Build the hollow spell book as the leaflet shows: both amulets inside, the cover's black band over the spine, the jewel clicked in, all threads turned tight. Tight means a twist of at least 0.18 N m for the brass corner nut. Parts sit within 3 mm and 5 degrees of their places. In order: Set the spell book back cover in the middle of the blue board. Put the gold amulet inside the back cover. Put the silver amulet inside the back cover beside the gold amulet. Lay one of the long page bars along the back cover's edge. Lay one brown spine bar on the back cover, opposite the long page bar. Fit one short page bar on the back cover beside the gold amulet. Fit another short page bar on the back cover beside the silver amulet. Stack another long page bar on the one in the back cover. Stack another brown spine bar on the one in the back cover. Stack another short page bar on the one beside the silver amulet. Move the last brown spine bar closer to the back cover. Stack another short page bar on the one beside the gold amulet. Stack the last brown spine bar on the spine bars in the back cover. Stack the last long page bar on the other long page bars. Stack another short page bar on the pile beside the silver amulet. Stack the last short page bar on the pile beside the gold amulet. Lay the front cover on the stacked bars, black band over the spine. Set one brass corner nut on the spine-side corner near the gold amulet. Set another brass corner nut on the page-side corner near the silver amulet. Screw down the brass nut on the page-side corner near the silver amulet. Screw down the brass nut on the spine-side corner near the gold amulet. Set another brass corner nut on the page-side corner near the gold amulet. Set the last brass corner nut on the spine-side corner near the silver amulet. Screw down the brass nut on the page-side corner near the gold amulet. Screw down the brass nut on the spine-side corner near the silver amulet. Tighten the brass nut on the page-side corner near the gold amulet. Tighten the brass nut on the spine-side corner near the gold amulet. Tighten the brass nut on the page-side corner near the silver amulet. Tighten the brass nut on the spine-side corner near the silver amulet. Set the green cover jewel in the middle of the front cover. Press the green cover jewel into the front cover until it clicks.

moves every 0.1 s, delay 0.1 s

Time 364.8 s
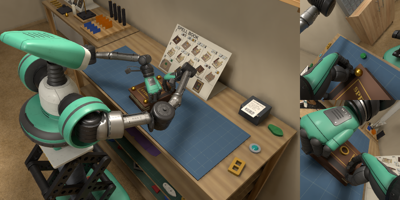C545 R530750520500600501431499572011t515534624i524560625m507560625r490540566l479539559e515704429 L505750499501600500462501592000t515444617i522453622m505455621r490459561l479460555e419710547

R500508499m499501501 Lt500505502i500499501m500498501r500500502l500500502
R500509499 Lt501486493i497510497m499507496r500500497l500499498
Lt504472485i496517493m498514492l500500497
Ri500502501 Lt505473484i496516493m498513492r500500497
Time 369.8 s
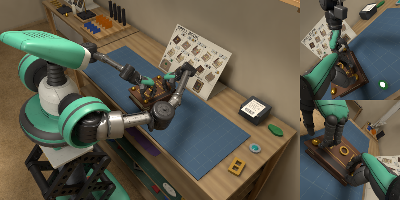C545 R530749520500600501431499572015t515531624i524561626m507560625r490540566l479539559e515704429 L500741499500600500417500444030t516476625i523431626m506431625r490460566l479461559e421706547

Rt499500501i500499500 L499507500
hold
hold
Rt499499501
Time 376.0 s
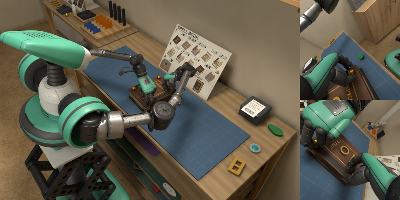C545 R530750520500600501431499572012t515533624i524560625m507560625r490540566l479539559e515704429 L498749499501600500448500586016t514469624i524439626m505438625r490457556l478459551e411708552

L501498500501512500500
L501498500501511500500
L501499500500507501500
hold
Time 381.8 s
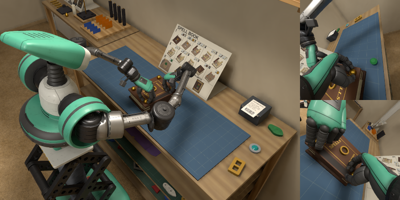C545 R530750520500600501431499572012t515533624i523560625m507560625r490540566l479539559e515704429 L498748499501600502403501525017t516470623i524437625m506438625r490459563l478460556e406704556

L500502500499513500500
Ri501500500 L500502501500513500500
L501503501500512500500
L501503500500512501500
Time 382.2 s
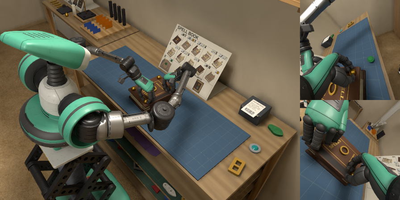C545 R530750520500600501431499572012t515533624i524560625m507560625r490540566l479539559e515704429 L498748499501600501410500544017t514470623i524437625m506438625r490459563l478460556e406704556

L500502500500513501500
Ri500501500 L500502501500513500500t500496499
L500503501500512500500
L500503500500512501500
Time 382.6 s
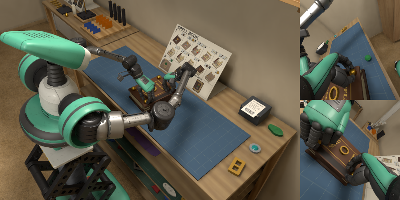C545 R530750520500600501431499572012t516533624i524560625m507560625r490540566l479539559e515704429 L498748499502600501420501559017t514470623i524437625m506438625r490459563l478460556e406705556

Rt499498501 L500502500500513501500
Ri500501501 L500502500499513500500
L500503501500512500500
Rt499498501 L500503501500512501500
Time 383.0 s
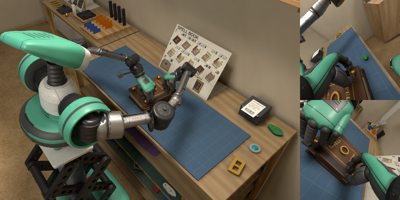C545 R530750520500600501431499572012t515533624i524560625m507560625r490540566l479539559e515704429 L498748499502600501431501573017t514470623i524437625m506438625r490459563l478460556e408706555

L500502500500513501500
L500503500500513501500e507499497
L500503501500513500500
L500502501500513500500
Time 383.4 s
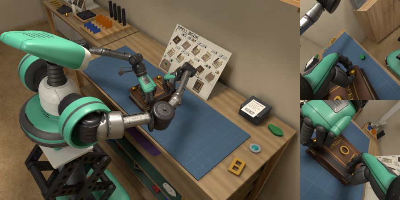C545 R530750520500600501431499572011t515534625i524560626m507560625r490540566l479539559e515704429 L498748499502600501446500584017t514470623i524437625m506438625r490459563l478460556e410706553

L500502501500512501500
L501503501500512501500
L501503500500512501500
L500502501500508500500
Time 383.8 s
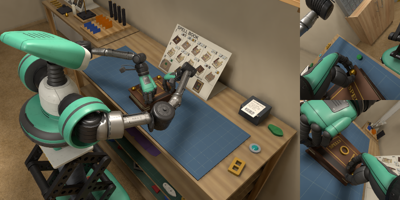C545 R530750520500600501431499572011t515534625i524560626m507560625r490540566l479539559e515704429 L498748499502600501459500591017t514470623i524437625m506438625r490459563l478460556e413706552

hold
Ri500502500
Rt499497500
Lt501497499
R500508499 Lt500499500i500501500m500501500
L500503501500499501500t500501500i500499500m500499500
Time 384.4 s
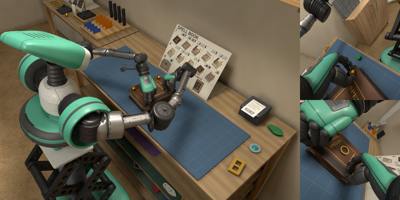C545 R530750520500600501431499572012t515534624i523560625m507560625r490540566l479539559e515704429 L498748499502600500466500594017t515470623i524437625m506438625r490459563l478460556e414707551

L500503500500498501500t500501500
R501509499 L500502501500498500500t500502500i500498500m500498500
L500502501500498500500t500502500i500497500m500497500
L501502501500498501500i500498500m500498500
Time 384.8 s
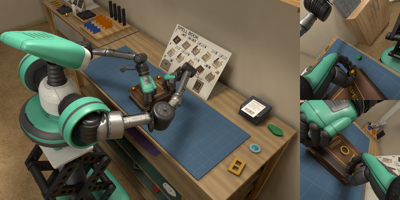C545 R530750520500600501431499572012t515533624i523560625m507560625r490540566l479539559e515704429 L498748499502600500464500593020t514472623i524436625m506437625r490459563l478460556e414707551

Rt500497501i501501500 L501502500499493501500t500500499
L501502500499485501500t500499500
Ri501501501 L501502501500471501500
L501501501500459501500e480490512
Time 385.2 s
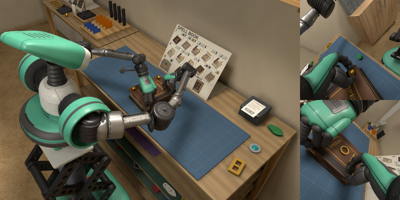C545 R530750520500600501431499572012t515533624i524560625m507560625r490540566l479539559e515704429 L498749499500600500453500588024t514473623i524434625m506435625r490459563l478460556e412707552

L500500500500453500500t500499500e482496509
Rt499498501 L500500500500452500500
L501500500500451499500m500501500e499506499
Ri500503501 L501500500500450499500
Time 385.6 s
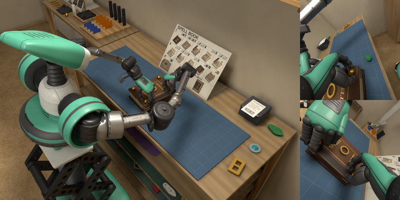C545 R530750520500600501431499572012t515533624i524559625m507560625r490540566l479539559e515704429 L498750499499600500409499542023t514472623i524434625m506434625r490459563l478460556e406705556

L501500500500448500500
L501500500500448500500
L501500500500458500500m500502499e527504484
L501501500501472500500t501502501i500501500m500501500r500501504l501501503
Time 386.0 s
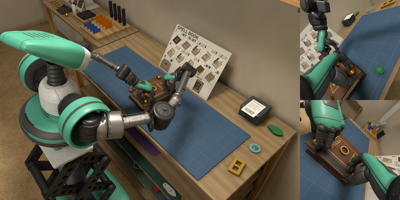C545 R530750520500600501431499572012t515533624i524560626m507560625r490540566l479539559e515704429 L498749499500600499405500469023t514472623i524434625m506434625r490459563l478460556e412709551

R500509499t500497501 L501502501501485501500t501498501i500505500
hold
Lt500496500i500505500
Lt501492498i499504499m500504499r500500499
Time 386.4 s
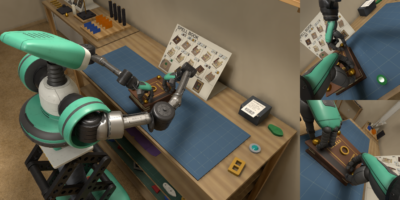C545 R530750520500600501431499572012t515534625i524560626m507560625r490540566l479539559e515704429 L498750499500600500417500445022t515472624i524436626m506435625r490460566l479461559e418710548

L501501500500501500500t502479493i498510496m499510496r500500497l500500498
Ri501503500 Lt504468486i497516493m499516493
Lt504468486i497517493r500500497l501500497
L501500501t503476491i498513495m500511495r500500497
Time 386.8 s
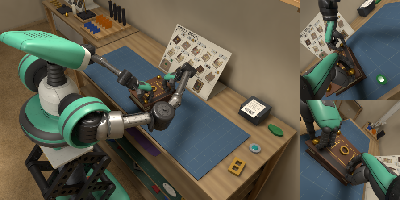C545 R530750520500600501431499572012t515534625i524560625m507560625r490540566l479539559e515704429 L498750499500600500416500446017t515469624i524437625m506437625r490460564l479461558e418710548

Lt503478492i498513496m500511496r500500497l501499497
Lr500500497
Lt503477492r500500497l500500498
Ri500500501 L501500501500504500500r500499497l500500498
